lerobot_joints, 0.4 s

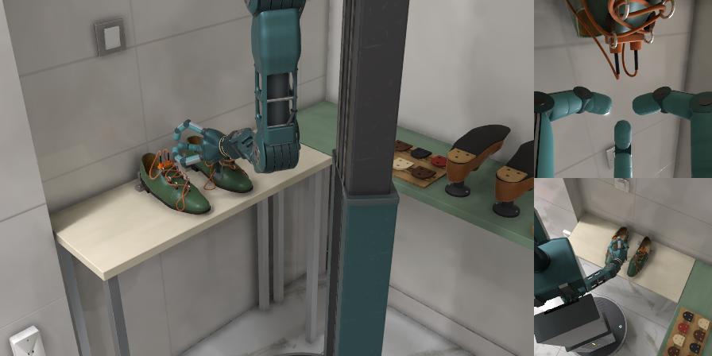R joints 75 -8 83 59 -23 -131, 336 -354 163, 95 -31 -8, 30 77 57, 24, tips 0 -21 137, 17 10 136, -17 10 136. Torso joints 829. Base. Camera 148 1215 934, -4 -87 -49, -100 5 -1
{"j1.pos": 75.4, "j2.pos": -7.7, "j3.pos": 83.3, "j4.pos": 58.6, "j5.pos": -22.7, "j6.pos": -130.8, "grip.pos": 16, "thumb_x.pos": 0.0, "thumb_y.pos": -21.3, "thumb_z.pos": 136.8, "index_x.pos": 17.2, "index_y.pos": 9.9, "index_z.pos": 136.3, "middle_x.pos": -17.4, "middle_y.pos": 10.0, "middle_z.pos": 136.1, "t1.pos": 828.8, "forward.pos": 0.0, "left.pos": 0.0, "turn_left.pos": 0.0}

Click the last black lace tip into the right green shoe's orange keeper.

{"j1.pos": 89.6, "j2.pos": -18.3, "j3.pos": 99.2, "j4.pos": 79.5, "j5.pos": -39.2, "j6.pos": -147.4, "grip.pos": 41, "thumb_x.pos": 0.0, "thumb_y.pos": -38.6, "thumb_z.pos": 145.3, "index_x.pos": 33.6, "index_y.pos": 19.5, "index_z.pos": 145.3, "middle_x.pos": -33.7, "middle_y.pos": 19.5, "middle_z.pos": 145.2, "t1.pos": 828.8, "forward.pos": -0.1, "left.pos": 0.0, "turn_left.pos": 0.0}
